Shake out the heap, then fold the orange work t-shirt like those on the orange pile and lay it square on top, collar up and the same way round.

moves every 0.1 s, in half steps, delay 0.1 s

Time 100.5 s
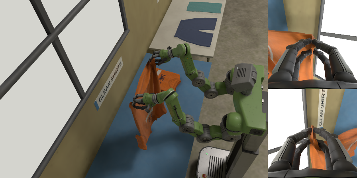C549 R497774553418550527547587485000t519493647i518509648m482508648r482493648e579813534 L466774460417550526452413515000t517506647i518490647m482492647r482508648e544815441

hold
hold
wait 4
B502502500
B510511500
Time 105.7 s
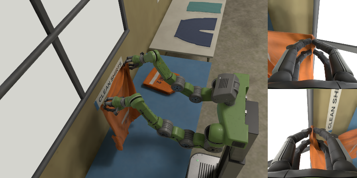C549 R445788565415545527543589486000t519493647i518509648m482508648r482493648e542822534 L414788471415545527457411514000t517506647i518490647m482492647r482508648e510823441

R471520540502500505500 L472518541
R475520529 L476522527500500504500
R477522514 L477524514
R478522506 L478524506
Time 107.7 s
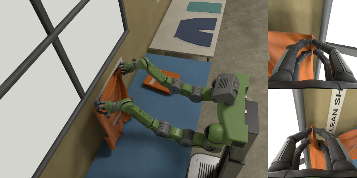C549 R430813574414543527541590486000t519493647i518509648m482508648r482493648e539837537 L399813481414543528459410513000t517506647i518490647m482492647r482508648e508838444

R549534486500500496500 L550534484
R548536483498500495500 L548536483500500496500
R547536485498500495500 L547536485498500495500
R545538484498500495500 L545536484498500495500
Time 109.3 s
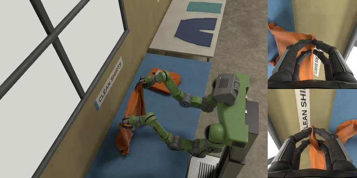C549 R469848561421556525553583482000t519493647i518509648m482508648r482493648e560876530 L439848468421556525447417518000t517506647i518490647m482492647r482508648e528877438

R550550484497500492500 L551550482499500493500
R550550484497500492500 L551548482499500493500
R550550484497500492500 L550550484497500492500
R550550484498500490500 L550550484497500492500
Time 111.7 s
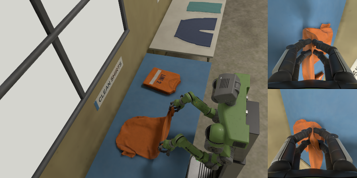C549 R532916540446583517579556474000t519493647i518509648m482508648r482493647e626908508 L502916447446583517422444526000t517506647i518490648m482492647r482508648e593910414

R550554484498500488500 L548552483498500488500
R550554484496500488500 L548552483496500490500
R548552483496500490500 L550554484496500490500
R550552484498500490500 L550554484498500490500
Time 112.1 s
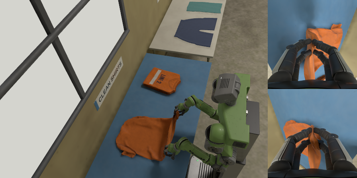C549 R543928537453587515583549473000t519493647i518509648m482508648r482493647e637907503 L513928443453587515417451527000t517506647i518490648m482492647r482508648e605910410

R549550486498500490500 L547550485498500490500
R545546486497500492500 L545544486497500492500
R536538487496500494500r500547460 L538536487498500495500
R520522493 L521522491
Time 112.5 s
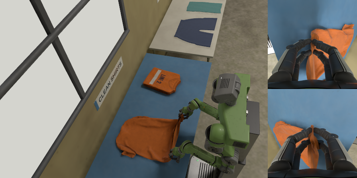C549 R553938533458590513585544472000t519493647i518509648m482508648r482493647e647905499 L523937440458590514415456528000t517506647i518490648m482492647r482508648e616907405

R507506499 L505508498499500497500
R500500500501502498500
hold
hold
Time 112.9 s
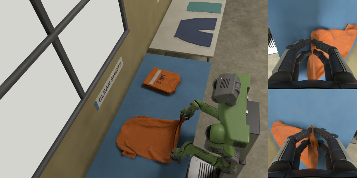C549 R553939533459590513586543472000t519493647i518509648m482508648r482493647e648905499 L523938440459590513414457528000t517506647i518490648m482492647r482508648e616907405

hold
hold
L501498498
R501498498 L502498496
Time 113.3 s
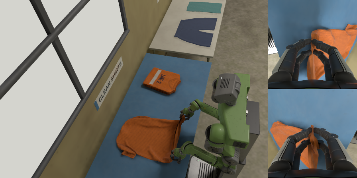C549 R553939533459590513586543472000t519493647i518509648m482508648r482493647e648905499 L523938440459590513414457528000t517506647i518490648m482492647r482508648e616907405

hold
hold
hold
R518516494499498497500 L516514493499498497500
R532530490498500495500 L532530490500498496500
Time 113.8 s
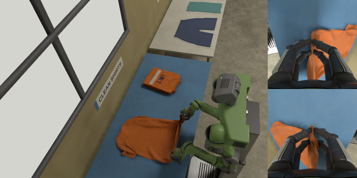C549 R554939533459590513586543472000t519493647i518509648m482508648r482493647e650904499 L524938439459590513414457528000t517506647i518490648m482492647r482508648e618906405

R538536487498500495500 L540538488498500495500
R538536487498500495500 L538536487498500495500
R538536487499500493500 L538536487499500493500
R538536487499500493500 L536536487499500493500
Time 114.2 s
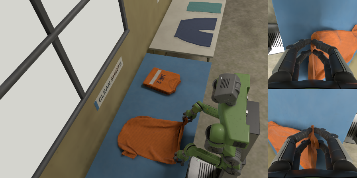C549 R562947530463592512587539471000t519493647i518509648m482508648r482493647e657901496 L532946437462592512413461528000t517506647i518490648m482492647r482508648e626903401

R535538489499500493500 L536538487499500493500
R535536489498500495500 L535536489499500493500
R527528492498500495500 L527530492498500495500
R522522494 L520522493497500497500
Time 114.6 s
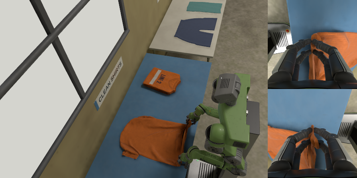C549 R570954528467594511589535471000t519494647i518509648m482508648r482493647e662898493 L540954434467594511411466529000t517506647i518490648m482492647r482508648e632899398

R518520494500500496500 L518520494
R515520495 L515520495500500496500
R515518495499500497500 L515518495500500496500
R515518495497500497500 L515516495499500497500
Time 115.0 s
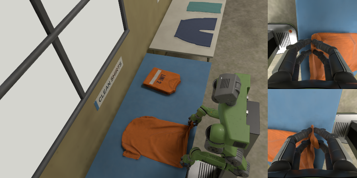C549 R574959526469594510590533471000t519494647i518509648m482508648r482493647e665896492 L543958433469595510410468529000t517506647i518490648m482492647r482508648e634898397

L510512498
R503504499
hold
hold
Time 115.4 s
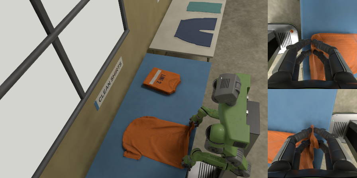C549 R575961526470595509590531471000t519494647i518509648m482508648r482493647e665896491 L545960432470595510410468529000t517506647i518490648m482492647r482508648e634897396

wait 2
R497500501
L497500501
hold
R499500502
hold
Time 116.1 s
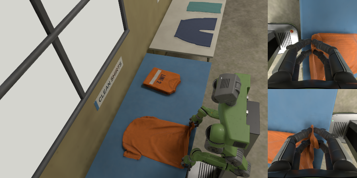C549 R575961526470595509590531471000t519494647i518509648m482508648r482493647e665896491 L545960432470595510410468529000t517506647i518490648m482492647r482508648e634897396

hold
hold
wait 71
R500496500498514499500 L500500500
R500490500494528500500 L502502501499500497500
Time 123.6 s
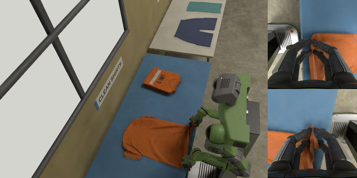C549 R575960526470595510589531467000t519494647i518509648m482508648r482493647e665896492 L545960432470595510410468529000t517506647i518490648m482492647r482508648e634897396

R502486501491534501500
R502486501491534501500 L500502500
R501486498492534499500 L503502499499500497500
R501486498492534499500
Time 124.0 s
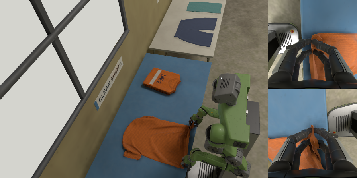C549 R576957526473596511578529444000t519494647i518509648m482508648r482493647e666896495 L546961432471595509409470530000t517506647i518490648m482492647r482508648e634898396

R502486501492534499500 L503500499
R502488501492534499500 L501502498
R500486500491534501500 L501502498499500497500
R501486498491534501500 L503502499
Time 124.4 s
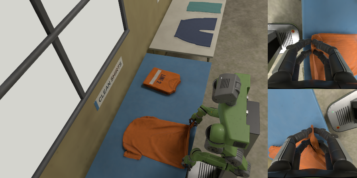C549 R576955526476596511561524425000t519494647i518509648m482508648r482493647e665897497 L546961432472596509409471530000t517506647i518490648m482492647r482508648e634898397

R502486501492534499500
R502488501492534499500 L502502501499500497500
R502494501491534501500 L500502500
R500500500491536501500 L501502498
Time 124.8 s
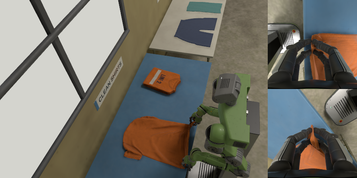C549 R577952526478597511540519410000t519494647i518509648m482508648r482493647e664897498 L547961432474596508409472530000t517506647i518490648m482492647r482508648e633898396

R502504501493536501500
R501504503494536500500 L503502499499500497500
R501502503494536500500
R502502501493536501500 L500502500
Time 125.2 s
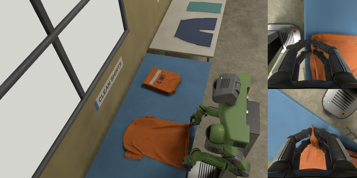C549 R577953526481598512514514402000t519494647i518509648m482508648r482493647e663898499 L547962432475596508408473530000t517506647i518490648m482492647r482508648e634898397

R502504501493536501500 L500502500
R502504501493536501500 L503502499499500497500
R502504501493536501500 L503502499
R501502503493536501500 L500502500
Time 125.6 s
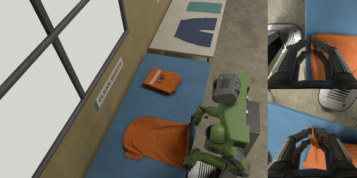C549 R578954526483598511487509401000t518494647i518509648m482508648r482493647e663899499 L548962432476597508408474530000t517506647i518490648m482492647r482508648e633898397

R501502503494536500500 L501504498
R502504501494536500500
R501504503493536501500 L503502499499500497500
R503502503493534501500
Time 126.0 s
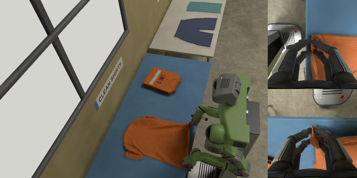C549 R579955526485598511462504408000t518494647i518509648m482508648r482493647e661900498 L548963432476597508408475530000t517506647i518490648m482492647r482508648e633898397

R501502503496522500500
hold
hold
hold
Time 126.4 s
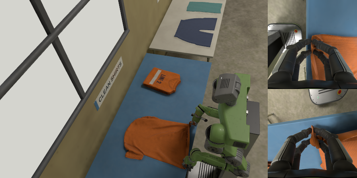C549 R579955526486599510453502412000t518494647i518509648m482508648r482493647e661901498 L548963432477597507408475530000t517506647i518490648m482492647r482508648e633898397

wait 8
R501500503507484499500
R501500503512470498500
R502502501512464498500
R502502501512462498500
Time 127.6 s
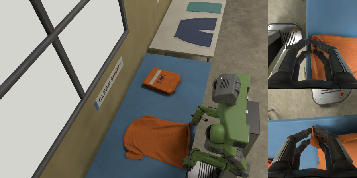C549 R579955526485598513465507406000t518494647i518509648m482508648r482493647e663900500 L548963432477597507408475530000t517506647i518490648m482492647r482508648e633898397

R502502501512462498500
R502502501512462498500
R502502501512464496500
R502502501514464497500
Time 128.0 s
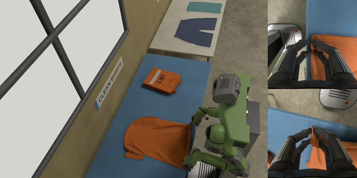C549 R579955526483597516493515401000t518493647i518509648m482508648r482493647e666898503 L548963431477597507408475530000t517506647i518490648m482492647r482508648e633898397

R501502503512464498500
R501502503512464498500
R502502501512464498500
R502502501512462498500
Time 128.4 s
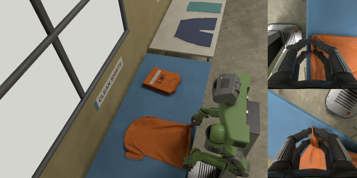C549 R580956527479596520520524405000t519493647i518509648m482508648r482493647e669895506 L548963431477597507408475530000t517506647i518490648m482492647r482508648e633898397

R502502501512464498500
R502502501512464498500 Lm500549460
R502502501512464498500
R502502501512464498500
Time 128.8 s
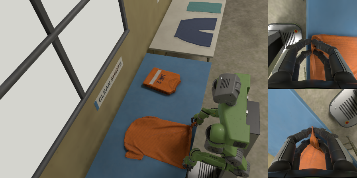C549 R580956527475594522545531416000t519493647i518509648m482508648r482493647e673893507 L548963431477597507408475530000t517506647i518490648m482492648r482508648e633898397

R502502501512464498500
R502504501512464498500
R502502501512464498500
R501502503512464498500
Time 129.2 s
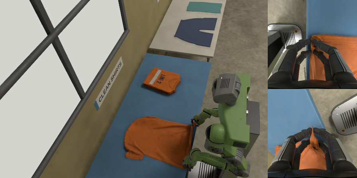C549 R581957527470593522566537435000t519493647i518509648m482508648r482493647e676890506 L548963431477597507408475530000t517506647i518490648m482492648r482508648e633898397

R501502503512464498500
R500502500512466498500
R500500500507478499500
hold
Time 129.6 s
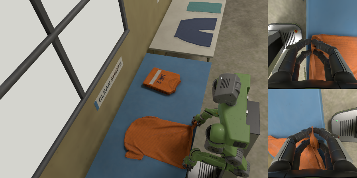C549 R581957527466591522580541456000t519493647i518509648m482508648r482493647e677888502 L548963431476597507408475530000t517506647i518490648m482492648r482508648e633898397

hold
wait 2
Rt499532478i500455466m500457466r500543466 Lt501469478i500545465m500544465r500455464
Rt499511491i500478485m500479485r500520486 Lt501489491i500524485m500523485r500477484
Rt499486499i500509498m500511498r500489498 Lt501513498i500494497m500492497r500508496
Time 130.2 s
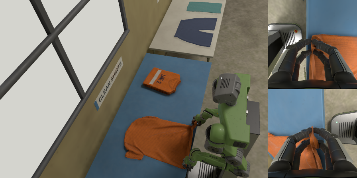C549 R581957527465591522581541457000t519493647i518509647m482508647r482493647e677888501 L548963431477597507408475530000t517506647i518491647m482492647r482508648e633898397

Rt499477499i500522499m500523499r500477499 Lt501521500i500481500m500480500r500520499
Rt500474501i500526501m500526501r500473501 Lt501523501i500476501m500477501r500523500
Rt500485500i500519501m500518501r500481501 Lt500514501i500482501r500518501
Rt500496500i500507500m500506500r500493500 Lt500504500i500494500m500494500r500506500
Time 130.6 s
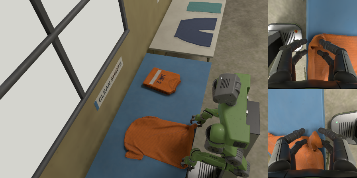C549 R581957527465591522581541457046t518468646i518530647m482530647r482470646e677888501 L548963431477597507408475530041t518529646i518472647m482472647r482528646e633898397

Lt500499500
R499496502501500498500t500500501i500501500m500501500r500499500 L498496499t500500501i500500501m500501500r500500501
R498486506502500496500 L498486499i500499500
R497478507500500494500t500497500i500503500m500503500r500497500 L498480499t500502500i500498500m500498500r500502500
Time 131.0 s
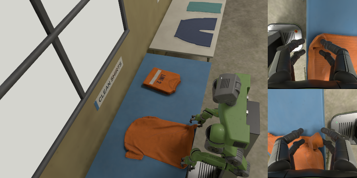C549 R581956528467592522581540458048t518468647i518532646m482532646r482468646e677888501 L548962431477597507408476530042t518529647i518471647m482471647r482530647e633898397

R497476507500500494500i500502500 L498478499r500501500
R496478509500502494500t500496499i500504500m500504500r500496500 L499478497t500502500i500498500m500497500r500502500
R496478509500502494500t500498500 L499476497
R498476510500500494500t500497500i500504500m500504500r500496500 L499476497t500502500i500497500m500498500r500503500
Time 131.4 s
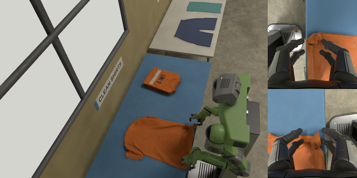C549 R581951529471593523583536457055t518464646i518535646m482535646r482465646e673890498 L548957431476597507408475530046t518531647i518469647m482469647r482531647e634897398

R498476510500500494500 L496478498i500498500m500498500r500502500
R486472512498508495500e466526494 L486470503503492499500t500502500i500497500m500498500r500502500
R465464518493518497500e438550498 L466456514503480497500m500498500
R448458522489524500500 L450448522506472496500t500502500i500498500m500498500r500502500
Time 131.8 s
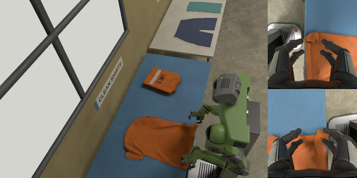C549 R578944532475594522581533451059t518463646i518538646m482538646r482462646e666895496 L545949432477597507406475524050t518533647i518467646m482467647r482533647e630899400

R441456523487526499500 L443446524507468494500m500498500
R443458524487526499500 L443446522507468494500t500502500i500498500m500498500r500503500
R445456523487526499500 L447446524506468496500t500502500m500498500
R448456522487526499500 L450446522506468496500t500502500i500498500m500498500r500502500
